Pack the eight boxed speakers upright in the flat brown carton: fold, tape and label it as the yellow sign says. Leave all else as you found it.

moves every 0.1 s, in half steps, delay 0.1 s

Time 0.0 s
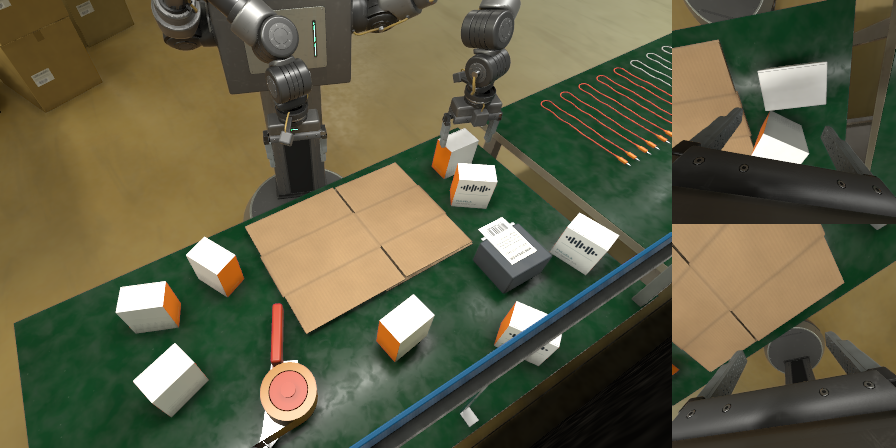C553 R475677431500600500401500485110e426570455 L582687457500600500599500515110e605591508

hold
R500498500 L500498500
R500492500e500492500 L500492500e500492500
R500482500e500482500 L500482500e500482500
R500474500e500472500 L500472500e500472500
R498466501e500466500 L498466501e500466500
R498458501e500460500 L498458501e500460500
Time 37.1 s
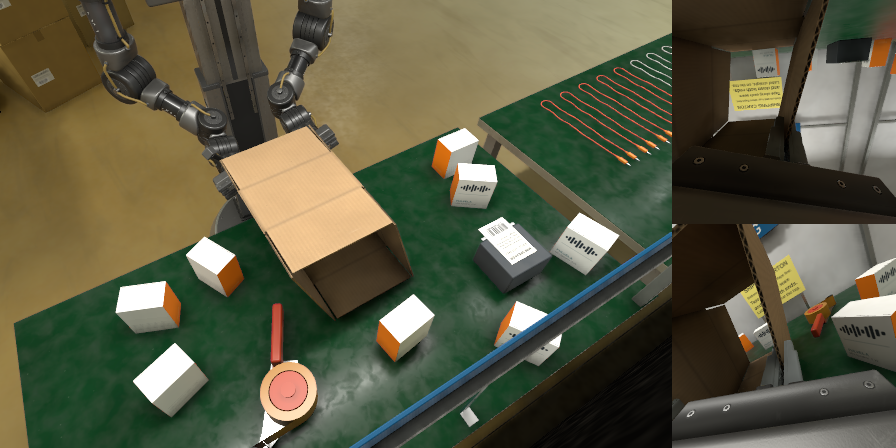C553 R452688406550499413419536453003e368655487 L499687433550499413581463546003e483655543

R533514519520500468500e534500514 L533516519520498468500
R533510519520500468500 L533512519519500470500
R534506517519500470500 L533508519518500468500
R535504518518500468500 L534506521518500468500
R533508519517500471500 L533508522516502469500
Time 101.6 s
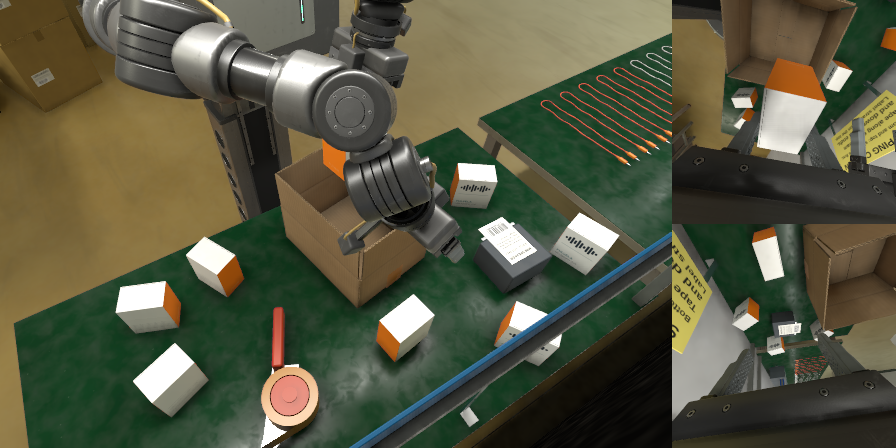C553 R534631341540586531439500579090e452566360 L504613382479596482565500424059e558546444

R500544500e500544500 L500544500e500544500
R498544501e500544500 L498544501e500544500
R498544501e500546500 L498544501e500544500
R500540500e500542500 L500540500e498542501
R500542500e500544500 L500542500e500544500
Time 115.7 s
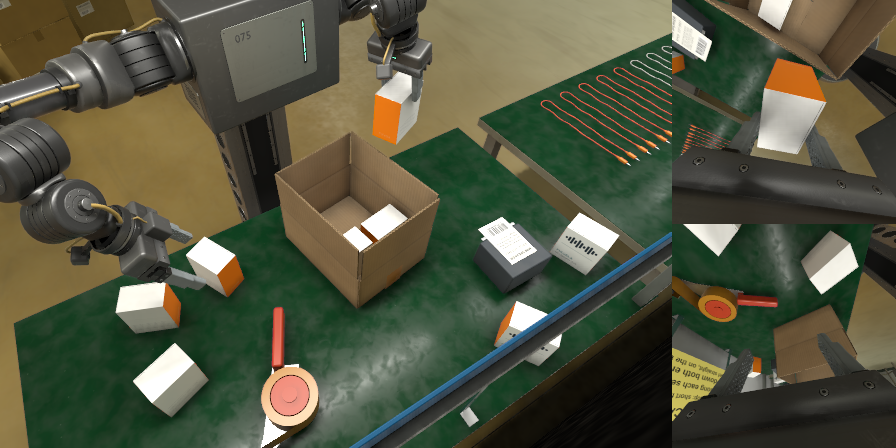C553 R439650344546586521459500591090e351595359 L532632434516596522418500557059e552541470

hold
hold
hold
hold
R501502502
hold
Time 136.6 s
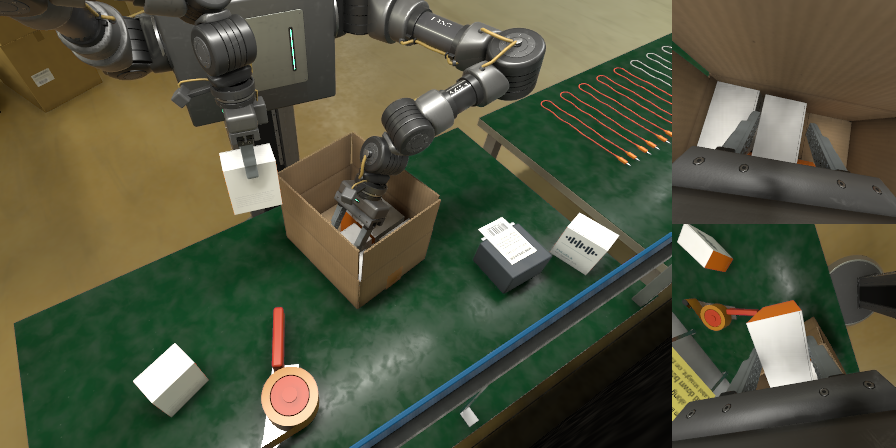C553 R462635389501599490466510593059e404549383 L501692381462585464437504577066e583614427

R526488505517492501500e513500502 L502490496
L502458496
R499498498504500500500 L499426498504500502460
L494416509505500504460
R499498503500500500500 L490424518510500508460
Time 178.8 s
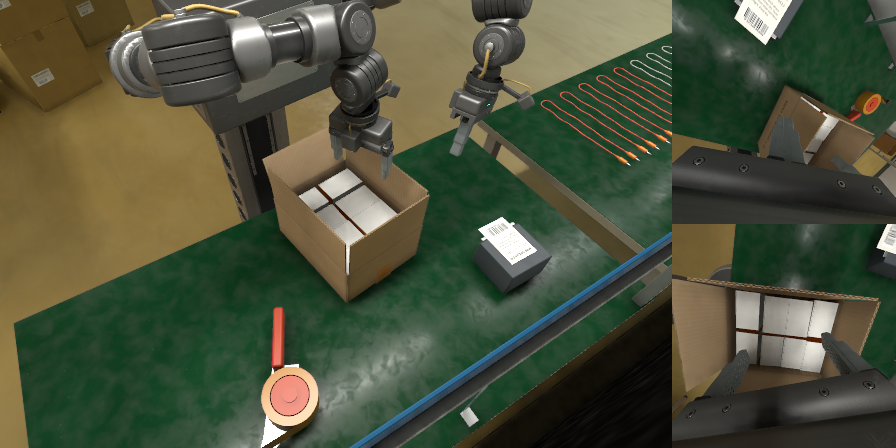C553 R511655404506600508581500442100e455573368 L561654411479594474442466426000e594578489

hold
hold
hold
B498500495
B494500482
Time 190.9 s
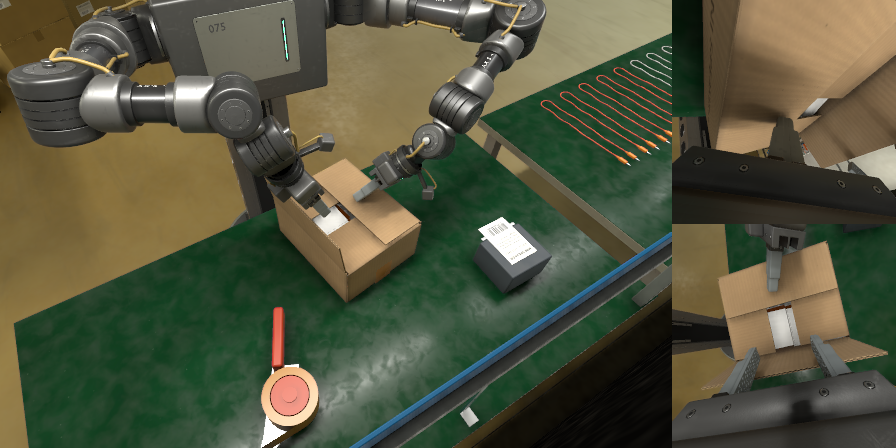C553 R483658384537589528556503417058e390591368 L509685408429570493455446429000e593614463

R427516439505544478460e359558493
R456554459503530489464e420560496
R490572487e480554494
R510564505e507536493
R513540506
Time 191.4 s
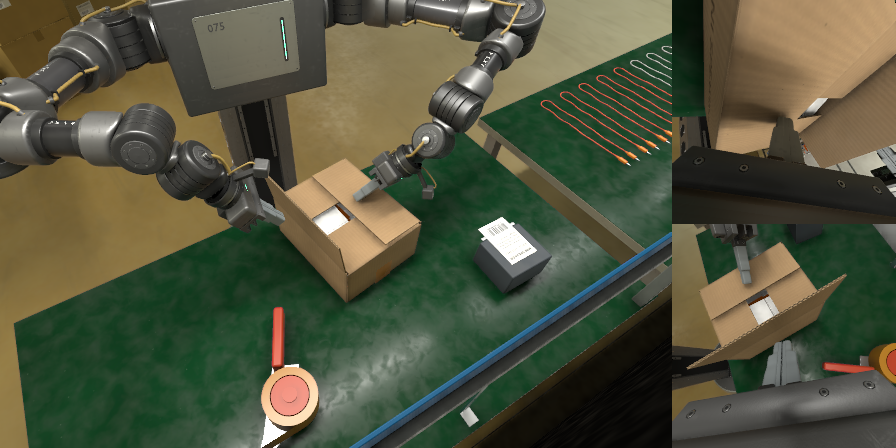C553 R471667376554582519534500406000e373604366 L509685408429570492455446429000e593614463

R511516507
R517502513
R532494525
R544492534 L502502499
R555498543 L496502505
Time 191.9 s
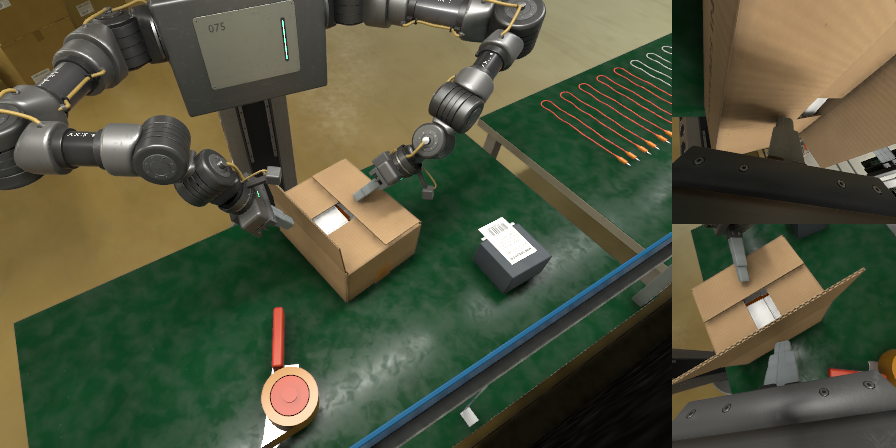C553 R477669380554582519534500406000e379604365 L509685408429570492455446429000e593614463

R559506546 L487502510
R560522548 L480502517
R559534546 L475502520e498500497
R557544542 L476500522e501496497
R554552537 L476500522501498502500
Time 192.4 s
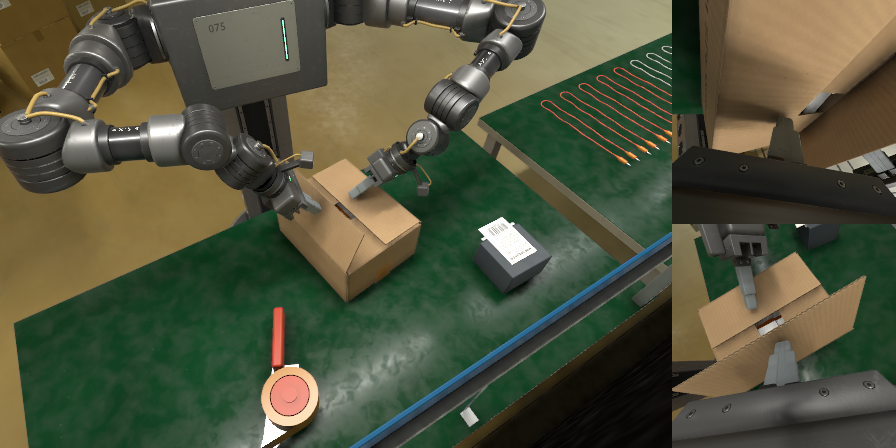C553 R491673390554582519534499406000e395608365 L505684411429570492455446429000e593613463

R538556528 L478502521
R523558521e527538502 L478502521
R507548515 L478502521
R500534512 L477500519502502499500
R497518507 L477502512504504491500
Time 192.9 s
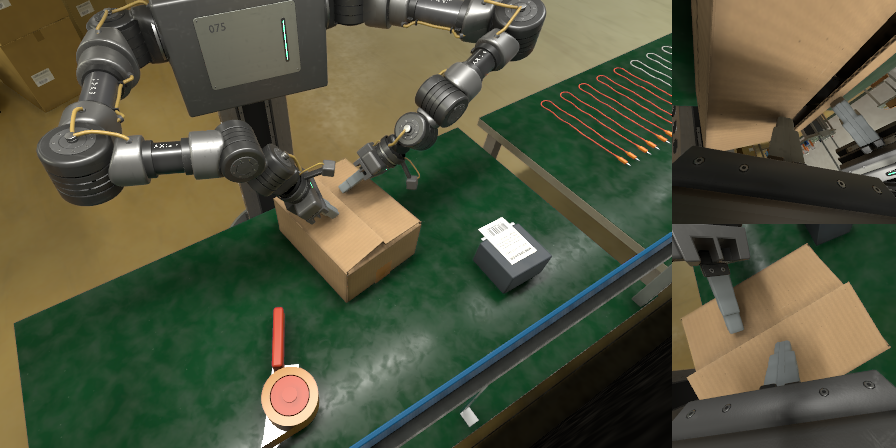C553 R497685395554582519534499406000e401616366 L500684415429569491456446428000e593615463

L476502508504506483500
R497506502 L472504503504510476500
L469506500504512472500
L468504501504512469500
L469504500505510471500
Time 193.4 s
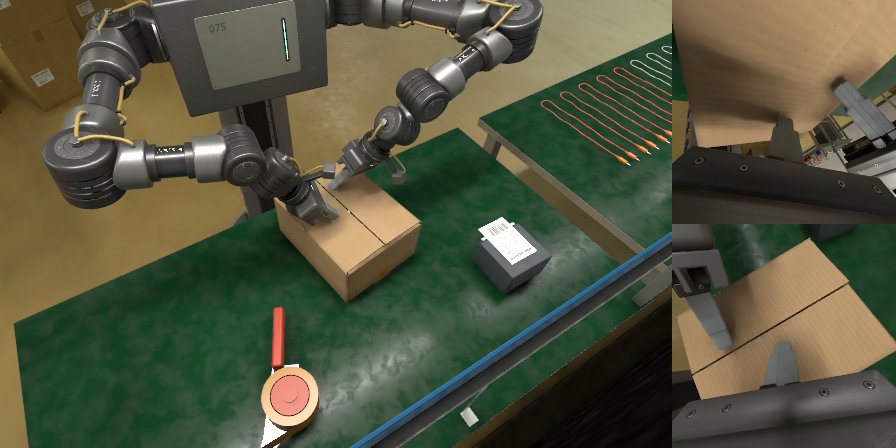C553 R497686396554582519534499406000e401617366 L494685416441581498443456431000e583607448

L479508501505508481500
L488512500
R498498501 L497512502501502497500
R497490495498498501500
R491484470489490502500
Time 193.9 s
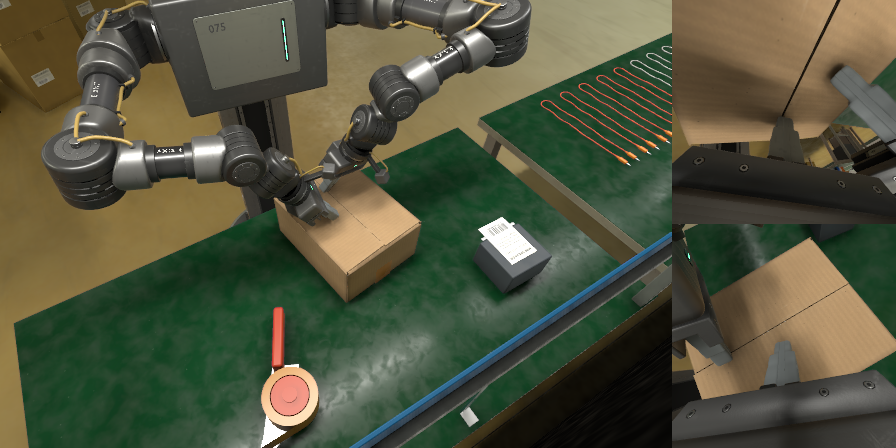C553 R497686396554582519534499406000e401616366 L490686417451587502435465433000e577604441

R481486443479482504540
R476498411468472506540
R470512391460462508540e497460502
R464524377457456510540e499462503
R462530378458454512540
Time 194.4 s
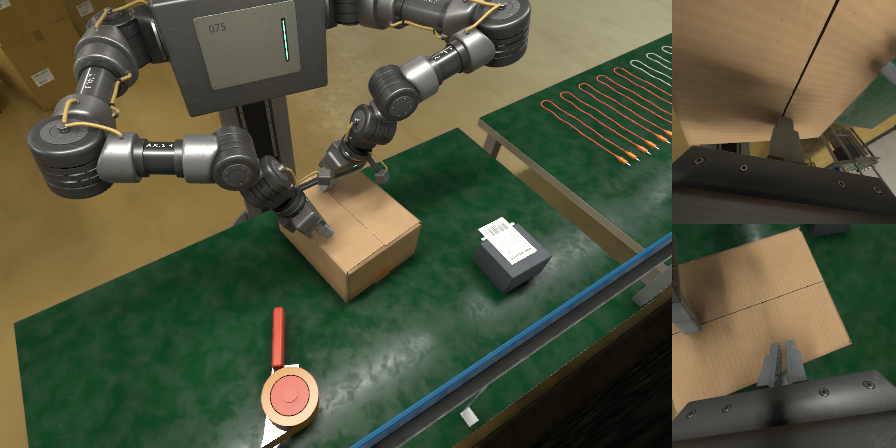C553 R492685377547588510554480418023e400607366 L490686417451587502435465433000e577604441

R459536384459454514529
R459540396462454514500
R457544404462452519500
R455544412463452520500
R456542417464454525500
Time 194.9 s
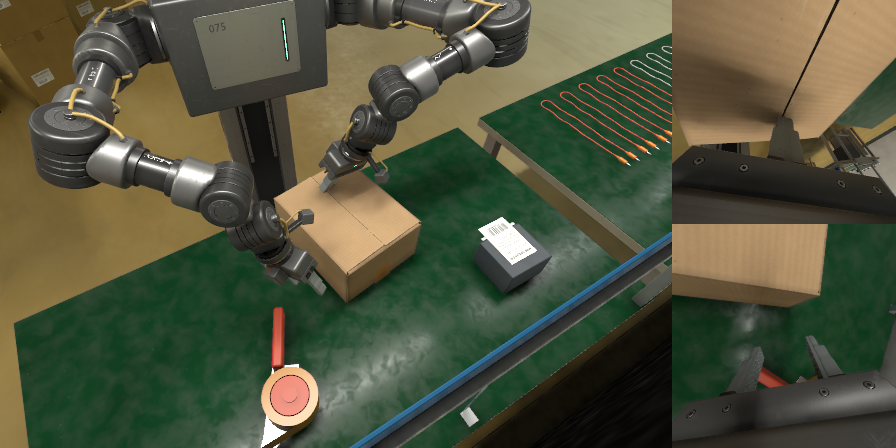C553 R482695351534594497584468456059e403605367 L490686417451587502435465433000e577604441

R455538415464456529500
R459528408464460534500
R461518399464464537500
R466510399464468537500e559522515
R470506410467476534500e551538513 L500504500
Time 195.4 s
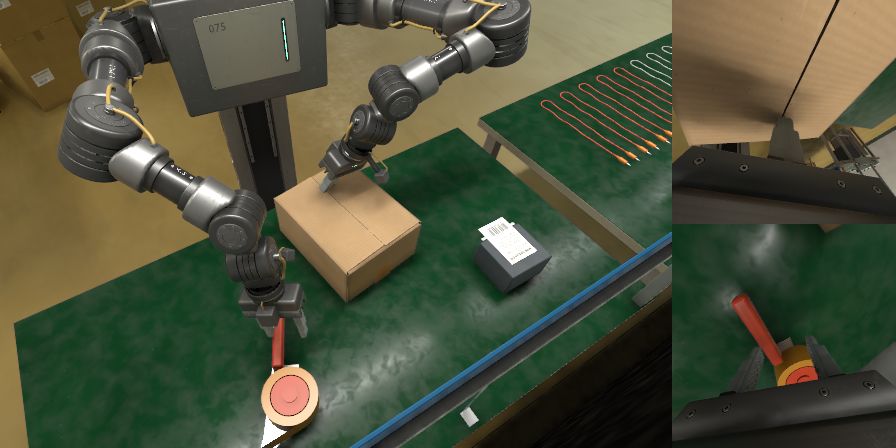C553 R471702328512596476599486497059e416606370 L490686417451587502435465433000e577604441

R481510439479486523500e531538509
R491514466e518530506 Le499496498
R496512486
hold
hold
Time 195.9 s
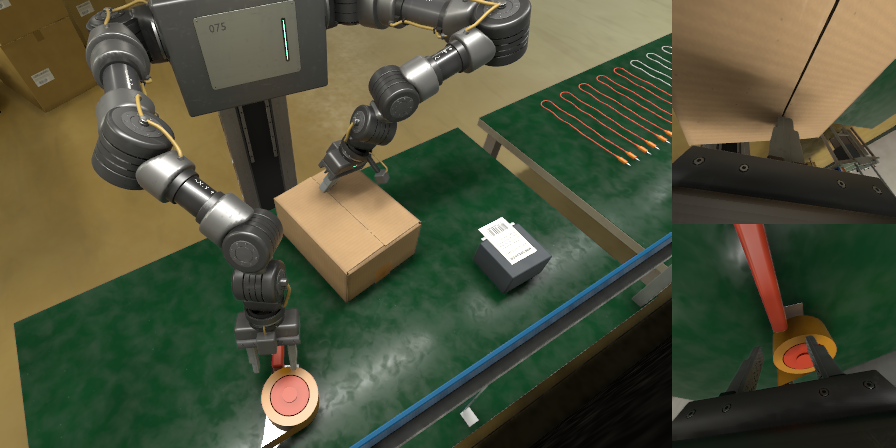C553 R468704316503594465600500507059e420612371 L490686417451587502435465433000e576603440

hold
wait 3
R500496500
R500490500e500492500 L500504500e502502499
R500484500e501484502 Le501500497
R500480500e503480501 Le500498496
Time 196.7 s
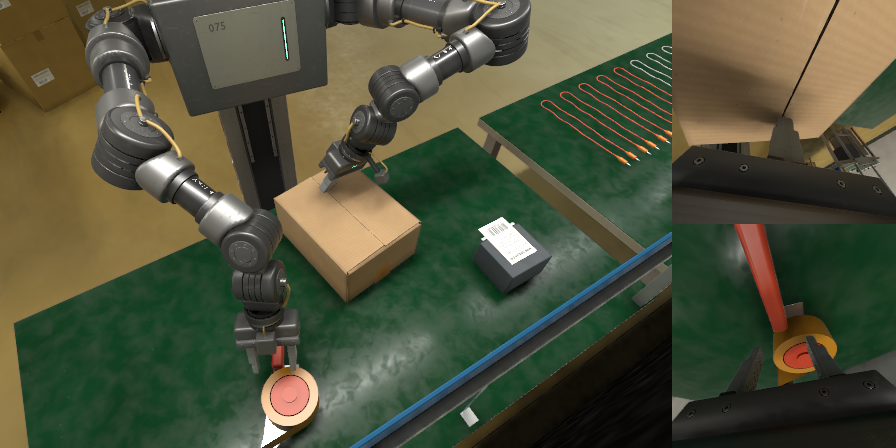C553 R468703316503594465600499506059e420610371 L490686417451587502435465433000e576603440

R501476502e503476501 L500506500e499496494
R500470500e500472500 Le499496494
R498466501e503468501 Le500496496
R497464499e500464500 Le497496495
R500460500e500460500 Le499492494
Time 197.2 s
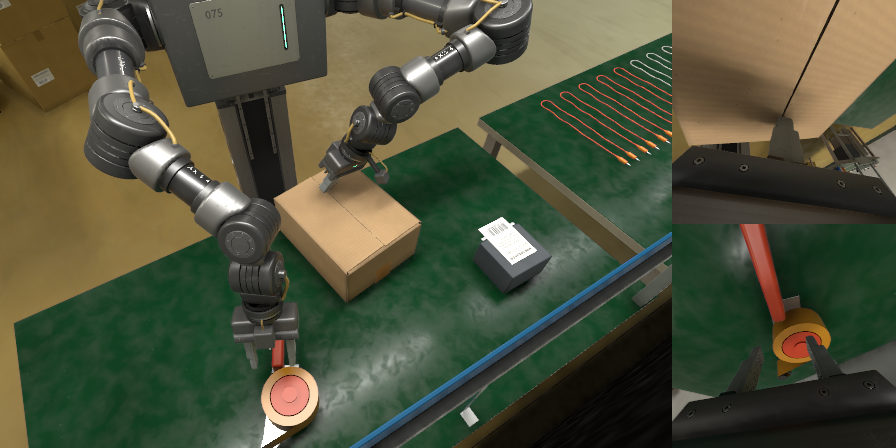C553 R468696317502594465600500506059e420602371 L490686417451587502435465433000e576601439

R500456500e503456501 Le497492495
R500456500e503454501 Le497492495
R500454500e502454499 Le495494496
R500452500e500454500 Le496492498
R499452498e500452500 Le493490497
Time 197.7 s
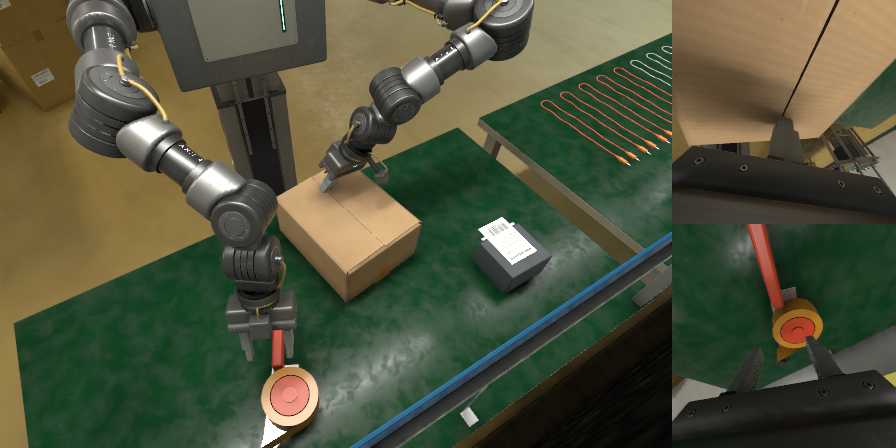C553 R468685317503594465600499506059e420591371 L490686417451587502435465433000e575598438

R497454499e500454500 Le494490499
R498454501e501454502 Le494490499
R500454500e500456500 Le494492499
R500458500e503458501 Le494492499
R500460500e501460502 Le494492501
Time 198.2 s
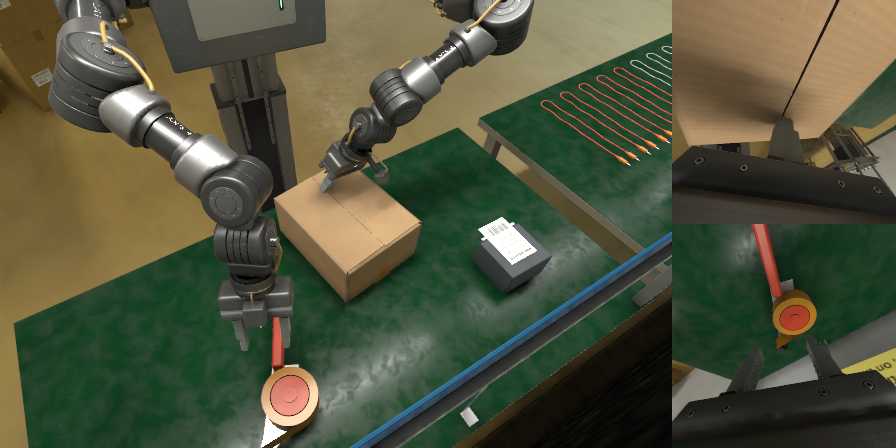C553 R468673316503594465600500506059e420579371 L490686417451587502435465433000e574595437

R500464500e503464501 Le494492501
R500468500e500468500 L500504500e494492501
R500474500e500474500 Le496494500
R499476498e500478500 Le496496500
R499480498e500480500 L501502502
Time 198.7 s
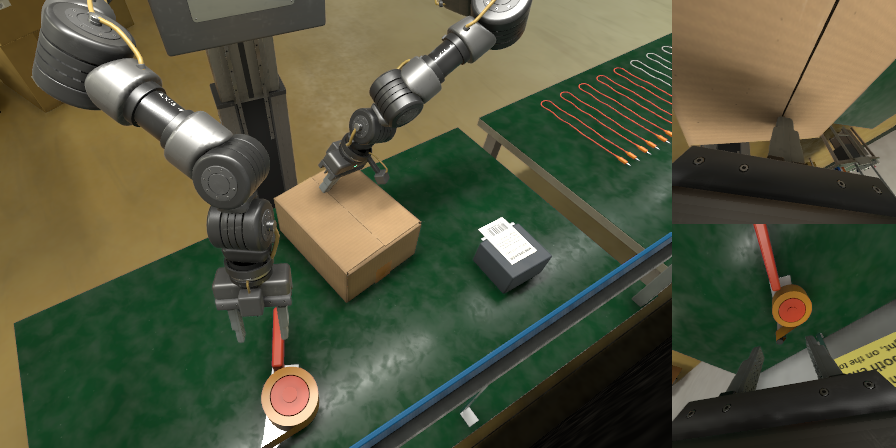C553 R468665317503594465600499506059e420572371 L490686417451587502435465433000e572593437

R499486498
R498494501
hold
hold
hold
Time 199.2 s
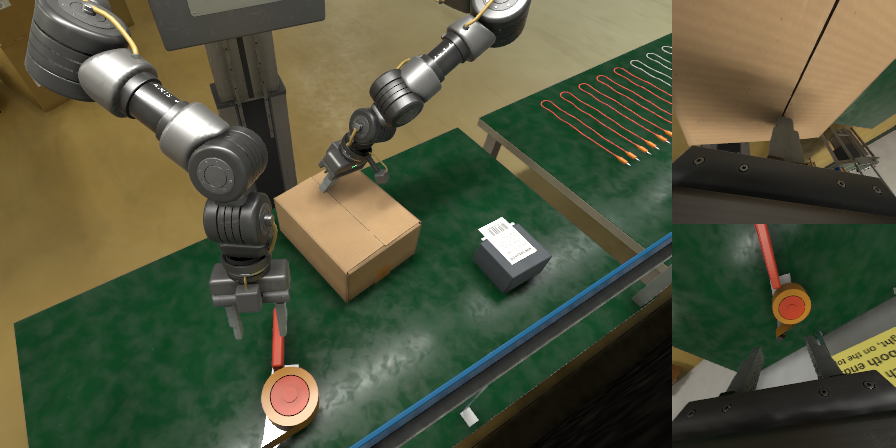C553 R468663316503594465600499506059e420570371 L490686417451587502435465433000e572592438

R501514502500500500490
R500530504
R500552507
R500564507
R501574509
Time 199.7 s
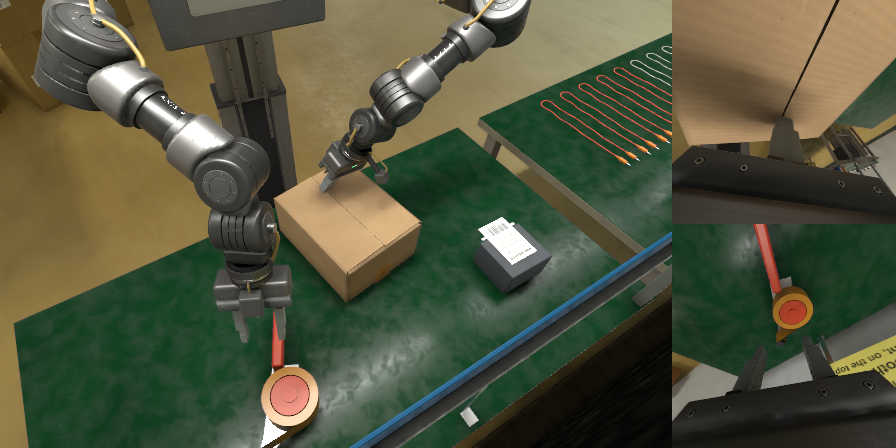C553 R468672318503594465600500506049e421576371 L490686417451587502435465433000e572592438

R501572509e504568507
R501572509e504572510
R499574510e504568514
R499572510
R499572510
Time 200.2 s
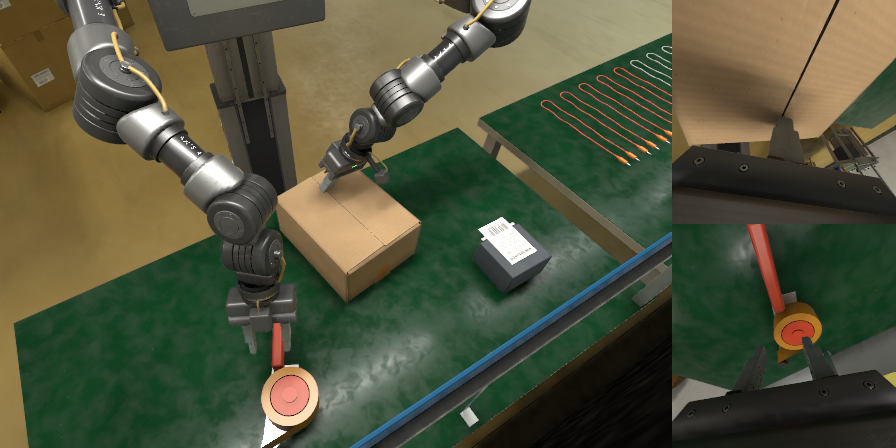C553 R468690320503594466600499506049e423593374 L490686417451587502435465433000e572592438

R500570507
R503568508e520566532
R501546506e510554524
Re497536511
Re489520502
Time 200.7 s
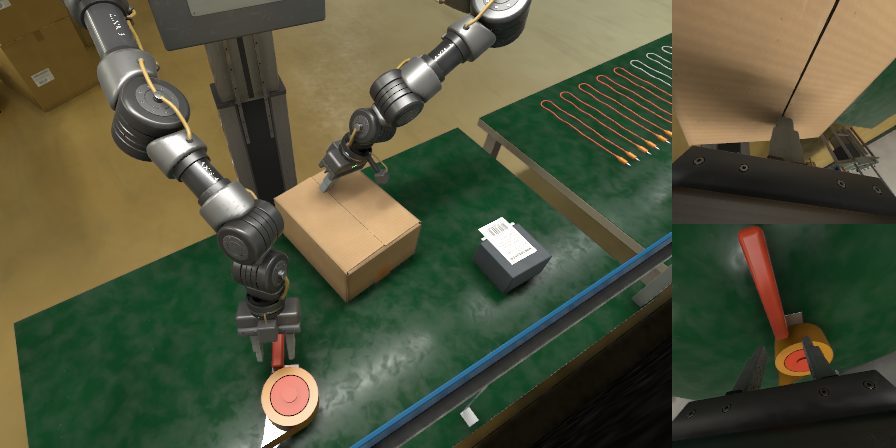C553 R468703321503594465600499506049e426606380 L490686417451587502435465433000e572592438

Re487520501
Re487518501
Re484520501
Re484520501
Re482522502
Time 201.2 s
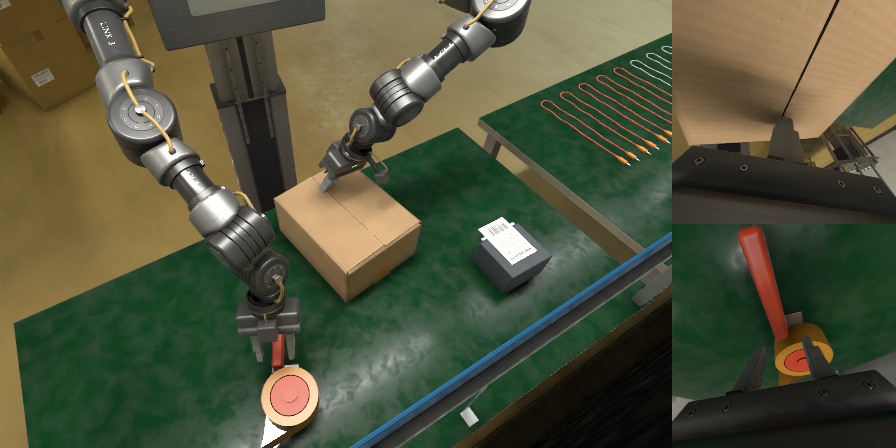C553 R468703321503594465600500506049e423611380 L490686417451587502435465433000e572592438

Re480524503
Re480524503
Re480526505
R500500500e478530506
Re479532508
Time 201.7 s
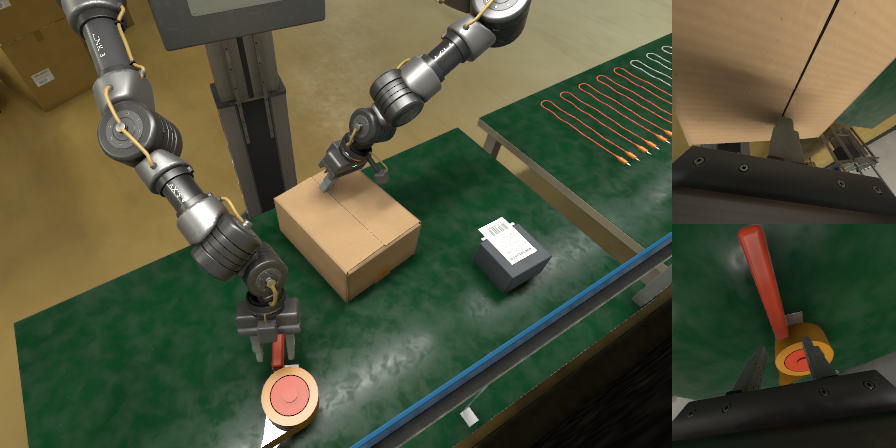C553 R468703321503594465600500506049e418617382 L490686417451587502435465433000e572592438

Re481534512
Re483536515
Re486538518
Re487538520
R500506500500500500495e492536521
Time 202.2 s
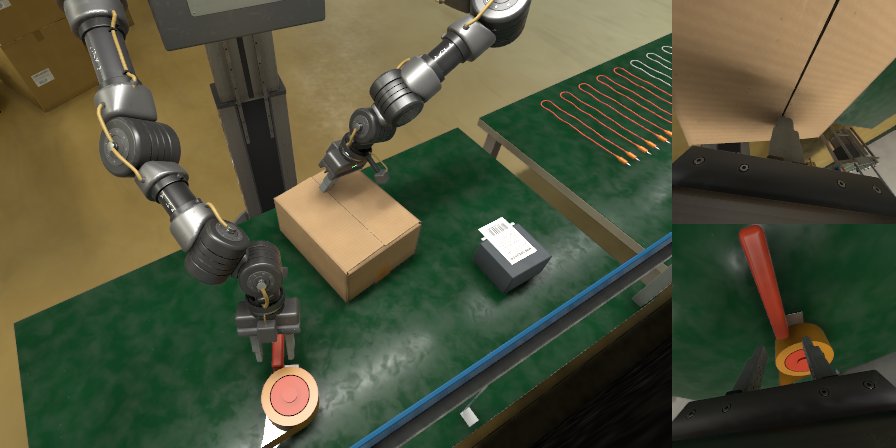C553 R468703321503594466600500506049e414625385 L490686417451587502435465433000e572592438

R500530504e504526521
R501552506
R501560509
R501554509
R500546507
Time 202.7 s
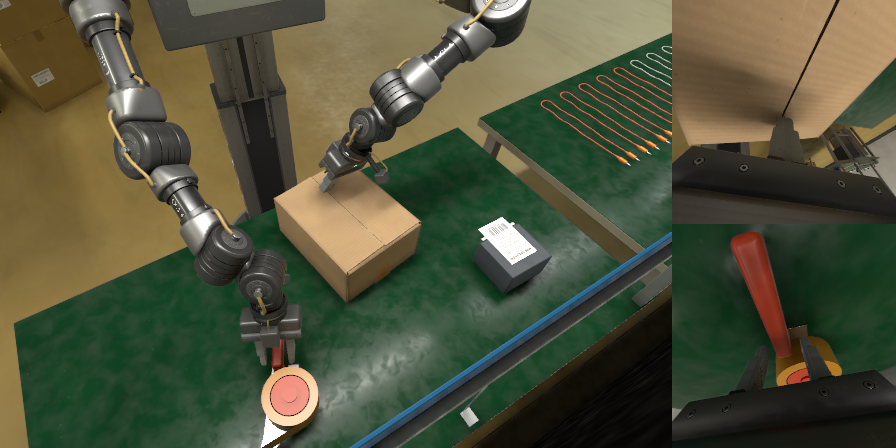C553 R468714323502594466600500506044e418629390 L490686417451587502435465433000e572592438

R500534504498500501460
R499518503498500501460
R501506502500500500460
hold
R500500500500500500471
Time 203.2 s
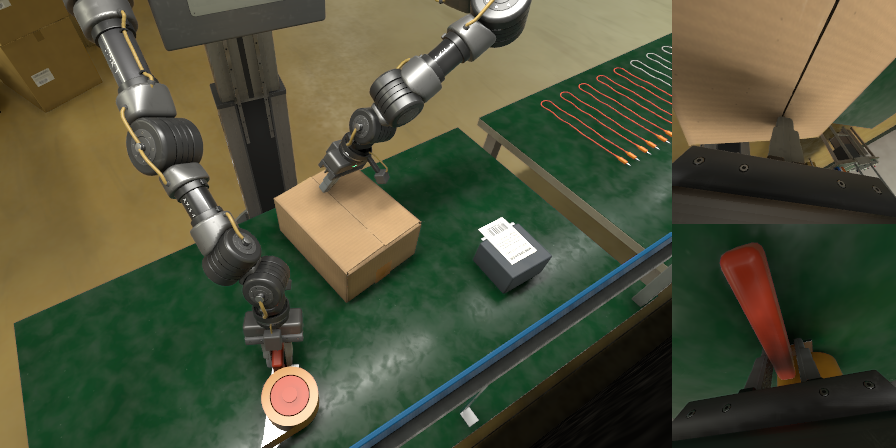C553 R467718324502594466600500506022e422628391 L490686417451587502435465433000e572592438

hold
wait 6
R501498497
R502490499499500498500
R502478499
R504456500501500497500
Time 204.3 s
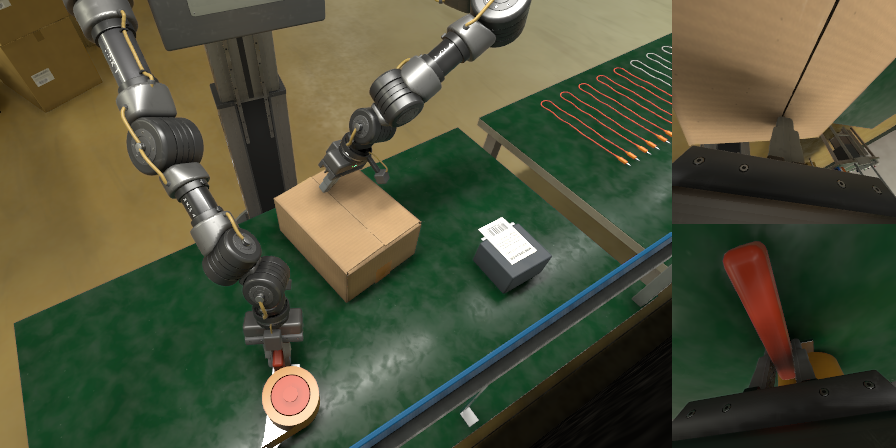C553 R468718324502594466600500506022e420629390 L490686417451587502435465433000e572592438

R513436506506500494500
R531426516519504481500
R552428527530506469500
R572432536539508464500
R583434543541508463500
